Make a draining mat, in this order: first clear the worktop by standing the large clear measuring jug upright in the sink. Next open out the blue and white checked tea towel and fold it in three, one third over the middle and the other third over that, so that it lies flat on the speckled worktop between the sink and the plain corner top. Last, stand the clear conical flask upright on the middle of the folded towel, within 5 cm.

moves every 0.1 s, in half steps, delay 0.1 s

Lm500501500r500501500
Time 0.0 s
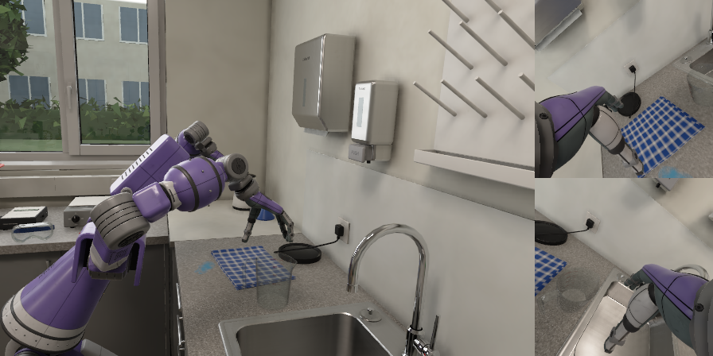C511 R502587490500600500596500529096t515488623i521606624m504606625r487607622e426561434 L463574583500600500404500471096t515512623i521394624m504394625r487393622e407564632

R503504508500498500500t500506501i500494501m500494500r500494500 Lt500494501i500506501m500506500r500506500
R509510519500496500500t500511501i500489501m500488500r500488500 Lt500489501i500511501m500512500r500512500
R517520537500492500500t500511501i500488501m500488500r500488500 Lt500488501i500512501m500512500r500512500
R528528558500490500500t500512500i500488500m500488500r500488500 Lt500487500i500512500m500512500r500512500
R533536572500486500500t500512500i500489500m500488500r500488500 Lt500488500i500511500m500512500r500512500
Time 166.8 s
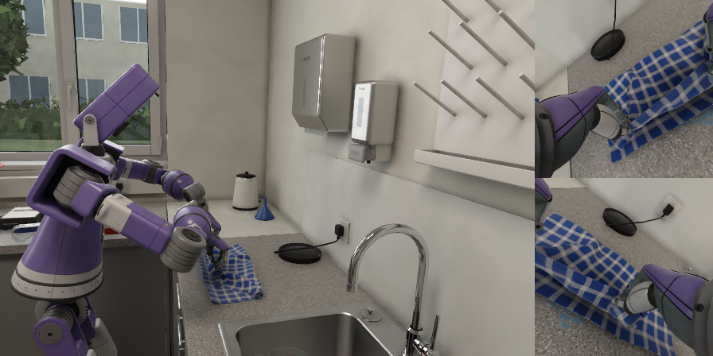C511 R458641557487599496596514525000t532549622i521551626m505539620r487547622e449593477 L443640606475597492407474472000t517458624i522447626m502453624r487453622e373575650

R504504498497500514500
L500502502
hold
hold
R502502498t489527485i497476488m500501500
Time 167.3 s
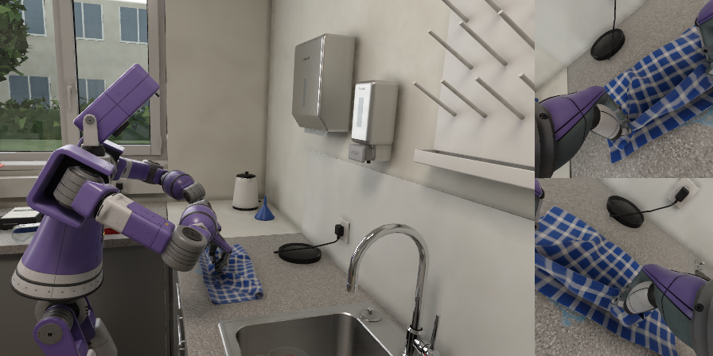C511 R458642558476597494594525525000t532549622i521551626m505539620r487547622e449593478 L443640606475597492407474472000t517457624i522448626m502453624r487453622e373576649

R502502500t489517491i498483492m500505501r500503500
R500504500t485499499i500500499m499514504r500508500
R500504500t483485503i501511501m499516504r500509500
R500504502t482483503i501512500m500515503r500509500
Rt481484502i501509499r500507500 Li496525488
R498502504t494493500i500503499r500505500
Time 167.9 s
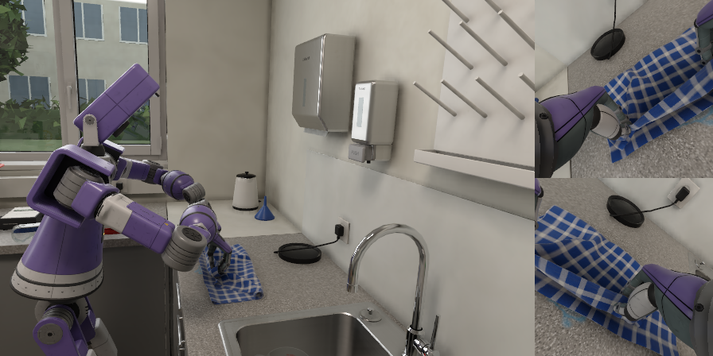C511 R458643558476597494594525525005t518537624i521559626m504556624r487556621e449593479 L443640606475597493407474472000t516456624i522449626m502453624r487453622e373576650

Rt500499500i500499500
Rt503502500
Rt503505500i499500500r500496500
Rt502509498i500498499m500498499
R500500502t501510497i500497498m500497499r500496500
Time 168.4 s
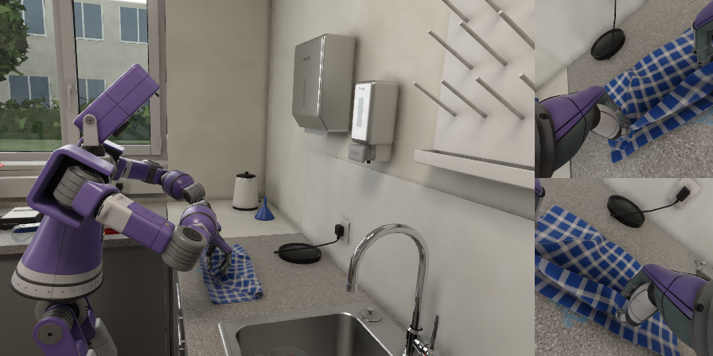C511 R458643558476597494594525525013t515533624i521561625m504560625r487560622e449593479 L443640606475597493407474472000t515456624i522449626m502453624r487453622e373576650

Rt500506498i500498499
Rt500501500
Rt500498501i500501501m500501501
hold
Rt500498501r500499500
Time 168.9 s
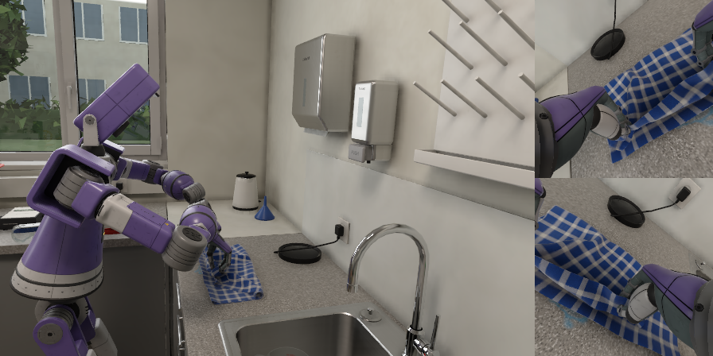C511 R458643559476597494594525525003t515540622i521559624m504558624r487557622e449593479 L443640606475597493407474472000t515456624i522449626m502453624r487453622e373576650

Rt500498501
Rt500498501r500499500
Ri500501500m500499500r500499500
Rt500499500
hold
Ri500499500
Rt500501500
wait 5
R500500498r500499500
R503496492
R505494486502500502500
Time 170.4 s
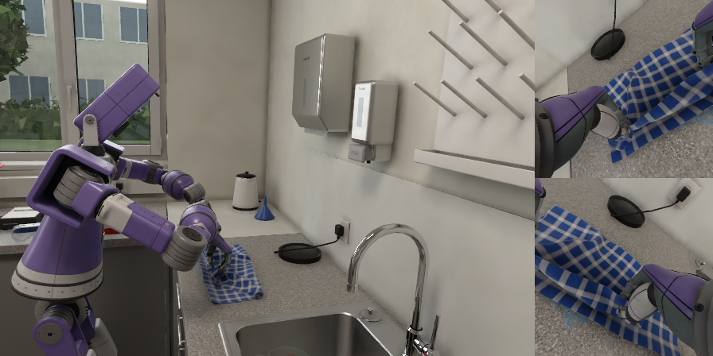C511 R458643559476597494594525525006t515538624i521559625m504558625r487555622e449593479 L443640606475597493407474472000t515456624i522449626m502453624r487453622e373576650

R507492480504500502500
R508492478506500504500
R508490476506500504500
R510490477506500504500
R510492477506500504500
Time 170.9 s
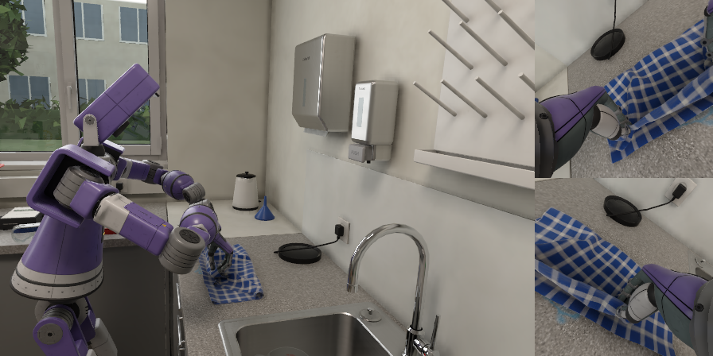C511 R459641554474596498593526526006t515538624i521559625m504558625r488554622e449592473 L443640606475597493407474472000t515456624i522449626m502453624r487453622e373576650

R508490476506500504500
R507492480504500502500
R507494484504500502500
Rt500500501i500500501m500499501r500498500e501490486
Rt500503501i500497501m500496501r500495500
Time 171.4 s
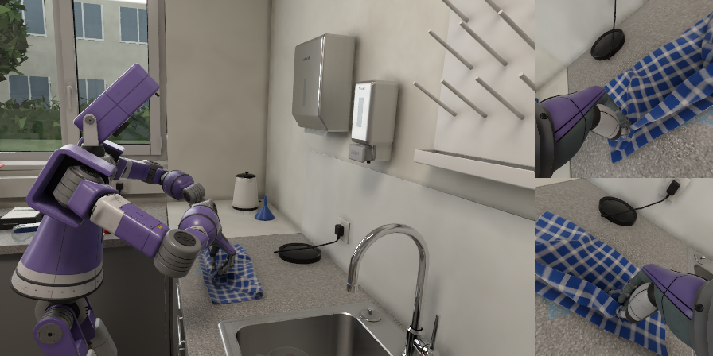C511 R461639549471596502592528527006t515538624i521559625m504558625r488554622e448591465 L443640606475597493407474472000t515456624i522449626m502453624r487453622e373576650

R500498500i500496500m500495500r500495500
Rt500505500i500494500m500494500r500495500
Rt500506500i500494500m500494500
Ri500494500m500494500
Rt500505499i500493498
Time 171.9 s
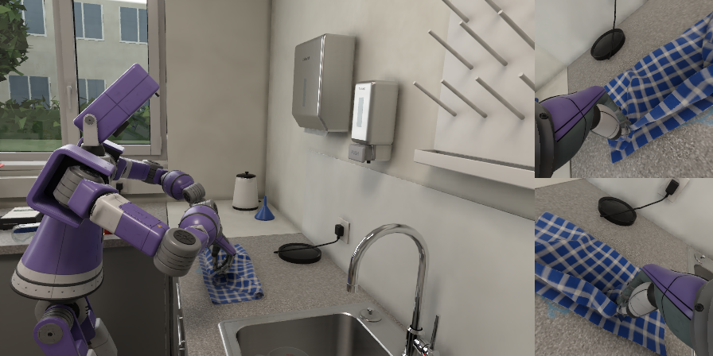C511 R462638548471596502592528527000t515542625i521554626m504551626r487547622e448590465 L443640606475597493407474472000t515456624i522449626m502453624r487453622e373576649

Rt500504498i500496498m500498498
Rt500507498i500495498m500497498
hold
hold
hold
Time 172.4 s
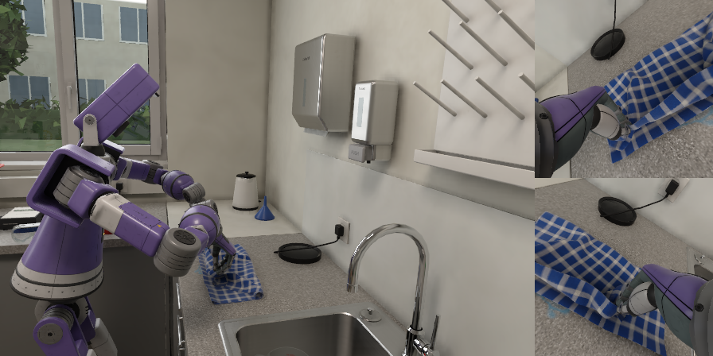C511 R462638548471596502592528527000t515543625i522552626m504549626r487547622e448590465 L443640606475597493407474472000t515456624i522449626m502453624r487453622e373575649

R500502502i499495499
R500504506498498500500t500501500i499499500m500502500r500505500
R497504508t500493500i500508501m500511501r500511500
R497504510496498502500t500488499i500512500m500512500r500514501
R499506510496500502500i500510499m500512499r500509499
R499506510496500502500r500507500
